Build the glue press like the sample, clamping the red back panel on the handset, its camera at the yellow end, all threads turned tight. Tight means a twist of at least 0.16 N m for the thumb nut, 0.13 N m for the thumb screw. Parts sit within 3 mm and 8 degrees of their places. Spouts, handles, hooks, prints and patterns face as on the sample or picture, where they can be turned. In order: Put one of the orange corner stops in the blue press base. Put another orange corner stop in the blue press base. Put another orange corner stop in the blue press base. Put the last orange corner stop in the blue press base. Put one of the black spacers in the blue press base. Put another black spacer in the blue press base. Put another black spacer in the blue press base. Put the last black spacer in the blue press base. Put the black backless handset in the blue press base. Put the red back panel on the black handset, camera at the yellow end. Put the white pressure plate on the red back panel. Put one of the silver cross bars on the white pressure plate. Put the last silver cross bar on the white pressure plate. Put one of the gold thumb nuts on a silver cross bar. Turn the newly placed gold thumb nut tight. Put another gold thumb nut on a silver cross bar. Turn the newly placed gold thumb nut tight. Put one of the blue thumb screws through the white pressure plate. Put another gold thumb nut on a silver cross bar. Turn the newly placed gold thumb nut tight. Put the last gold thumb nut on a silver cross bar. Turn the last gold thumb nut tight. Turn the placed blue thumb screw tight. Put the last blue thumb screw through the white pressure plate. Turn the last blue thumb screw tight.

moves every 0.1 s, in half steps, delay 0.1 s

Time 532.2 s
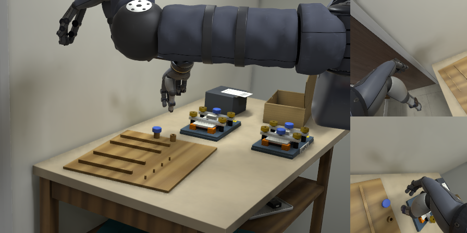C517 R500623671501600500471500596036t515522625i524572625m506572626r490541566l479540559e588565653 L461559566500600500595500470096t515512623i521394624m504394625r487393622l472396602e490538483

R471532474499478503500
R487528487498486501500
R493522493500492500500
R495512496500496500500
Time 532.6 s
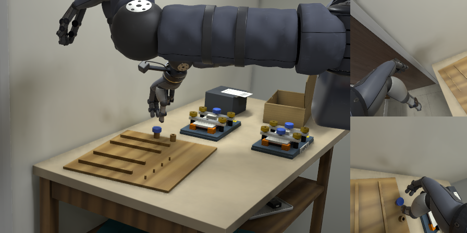C517 R496629666500600500459500591036t515522625i524572625m506572626r490541566l479540559e586568651 L461558566500600500595500470096t515512623i521394624m504394625r487393622l472396602e490538483

R499504498
hold
hold
hold
hold
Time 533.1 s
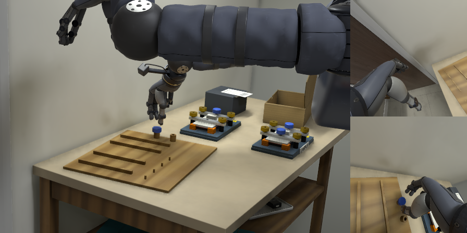C517 R496630666500600500459500591036t515522625i524572625m506572626r490541566l479540559e586569651 L461558566500600500595500470096t515512623i521394624m504394625r487393622l472396602e490538483

R500500500
R500506500
R501514502
R501520502
R500522500
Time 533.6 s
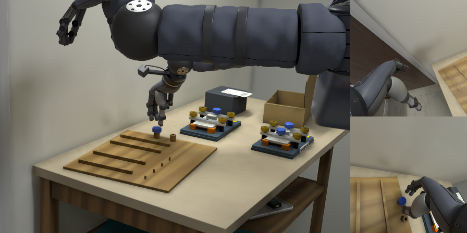C517 R496632667500600500459500591036t515522625i524572625m506572626r490541566l479540559e586570651 L461558566500600500595500470096t515512623i521394624m504394625r487393622l472396602e490538483

R499522498
R499520498e499502498
R500514500e498498501
R501508502
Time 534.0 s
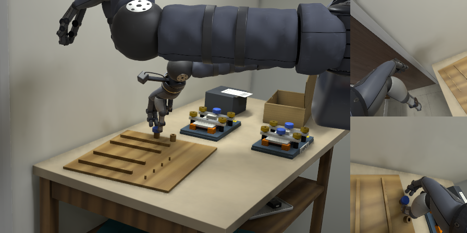C517 R496637666500600500459500591036t515522625i524572625m506572626r490541566l479540559e585570650 L460559566500600500595500470096t515512623i521394624m504394625r487393622l472396602e490539483

hold
hold
hold
Rt500505500i500495500m500495500
hold
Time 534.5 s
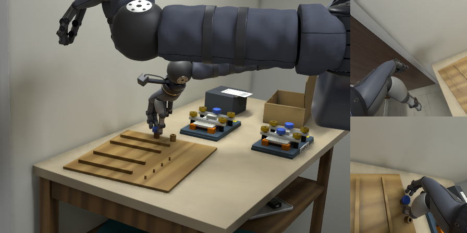C517 R496637667500600500459500591034t515522625i524571625m506571626r490541566l479540559e585571650 L461558566500600500595500470096t515512623i521394624m504394625r487393622l472396602e491538483

Rt500505500i500495500m500494500
Rt500505500i500495500m501494500
Rt499500500i500495500m501494500
Ri500495500m500494500
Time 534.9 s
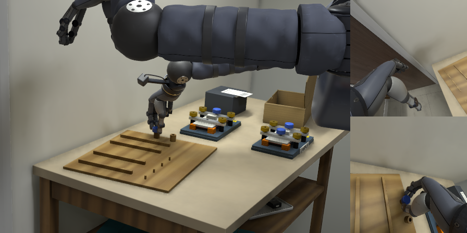C517 R496637667500600500459500591023t515526625i524564625m507564626r490541566l479540559e585571650 L461558566500600500595500470096t515512623i521394624m504394625r487393622l472396602e491538483

R500500500i500497500m500499499
Rt501508499i500499500m500498499
Rt501514497i499499499m500497498r500500498l500500498
Rt502516496i499497498m499495498r500500497
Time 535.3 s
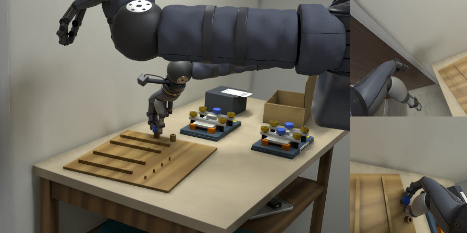C517 R496637667500600500459500591021t515527625i524563626m507563626r490541565l479540559e585571650 L461558566500600500595500470096t515512623i521394624m504394625r487393622l472396602e490539483

Rt501513496i499495498l501500497
Rt501512497m500494498r500500497
Rr500500497l501501498
Rt500508498i499496499m500495498l500500498
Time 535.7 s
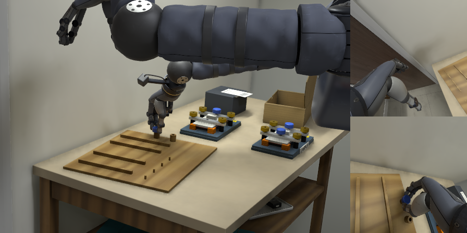C517 R496637667500600500459500591020t515528624i524563625m506563626r490540561l479540556e585571650 L461558566500600500595500470096t515512623i521394624m504394625r487393622l472396602e491539483

Rr500500497l500500498
R501484502l500500498
R504458502t501509498m500496498r500501497l500501498
R520444513
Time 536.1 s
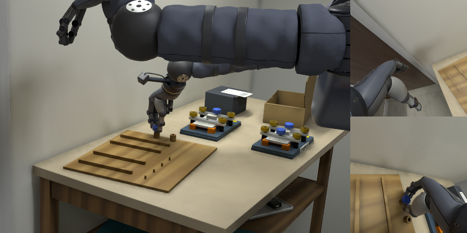C517 R496633667500600500459500591021t515527624i523563625m506563625r490541559l479540553e586569651 L460559566500600500595500470096t515512623i521394624m504394625r487393622l472396602e491539483

R547448531
R570464545r500501499l500501499
R582480552500502500500
R584492552
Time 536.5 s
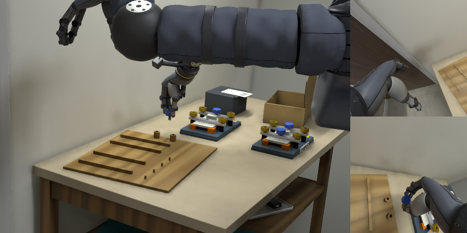C517 R509625676500600500459500591021t515527624i523563625m506563625r490542557l478542552e599561657 L461558566500600500595500470096t515512623i521394624m504394625r487393622l472396602e491539483

R583498553
R580502553
R578504550500502500500
R564508539
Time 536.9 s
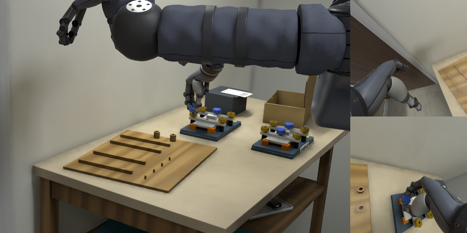C517 R527625687500600501460500592021t515527624i523563625m506563625r490542557l478542552e614552659 L461558566500600500595500470096t515512623i521394624m504394625r487393622l472396602e491539483

R544510526
R525510517
R515508512
R510506508
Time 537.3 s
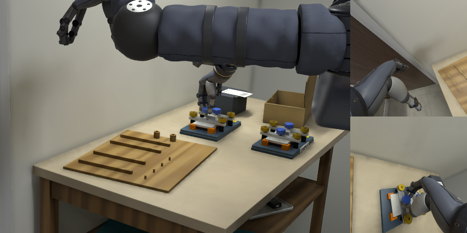C517 R534628691500600500460500592021t515527624i523563625m506563625r490542557l478542552e619549659 L460559566500600500595500470096t515512623i521394624m504394625r487393622l472396602e490539483

hold
hold
hold
hold
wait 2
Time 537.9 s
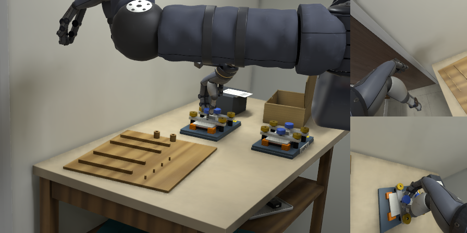C517 R535628692500600500460500592021t515527624i523563625m506563625r490542557l478542552e619548659 L460558566500600500595500470096t515512623i521394624m504394625r487393622l472396602e491539483

R501500497502500503500
R501502494
R501504497
R500506500
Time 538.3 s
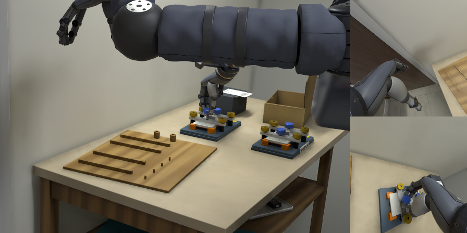C517 R534628691499600501461498592021t515527624i523563625m506563625r490542557l478542552e619548659 L461558566500600500595500470096t515512623i521394624m504394625r487393622l472396602e491539483

R500508500
R502510499
R502508499
R500506500t500509498m500496499r499501499
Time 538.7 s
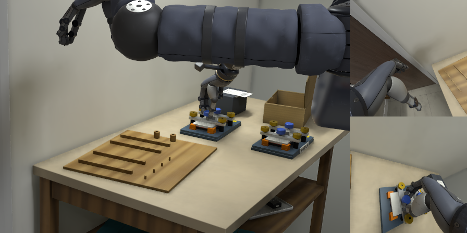C517 R535630691499600501461498592021t515527624i523563625m506563625r490542557l478542552e619549659 L461558566500600500595500470096t515512623i521394624m504394625r487393622l472396602e491539483

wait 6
R500500500
hold
hold
hold
hold
hold
R500502500
hold
hold
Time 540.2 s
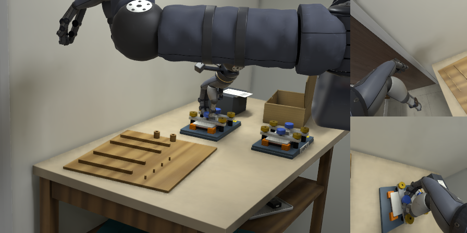C517 R535631692499600501461498592022t515527624i524564625m506563625r490543556l478542552e618550659 L461558566500600500595500470096t515512623i521394624m504394625r487393622l472396602e491538483

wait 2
Rt500504499i500498499m500498499
Rt500499500i500499500m500499500
Rt500498500i500502500m500502500
Rt500497500i500503500m500503500
Rt500497500i500504500m500504500
Rt500494500i500507500m500509500r500499502l500499502
Rt500496500i500506500r500499504l500498503
